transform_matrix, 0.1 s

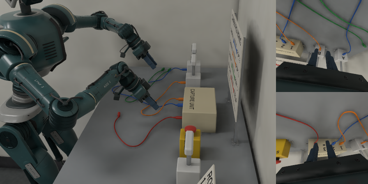R 532 -52 944, 59 23 -78, -39 92 -2, 26. L 487 279 984, 61 0 -79, 1 100 0, 26. Base. Camera 704 -1265 1587, -17 89 -43, 98 17 -5
right matrix: -0.711 -0.388 0.587 0.532 -0.310 0.921 0.234 -0.052 -0.631 -0.016 -0.775 0.944; gripper: 0.026
left matrix: -0.792 0.005 0.611 0.487 0.004 1.000 -0.003 0.279 -0.611 0.000 -0.792 0.984; gripper: 0.026
base: 0.000 0.000 0.000

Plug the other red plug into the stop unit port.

right matrix: -0.570 -0.674 0.469 0.485 -0.535 0.738 0.411 -0.041 -0.624 -0.016 -0.781 0.940
left matrix: -0.792 0.005 0.611 0.487 0.004 1.000 -0.002 0.279 -0.611 0.001 -0.792 0.984
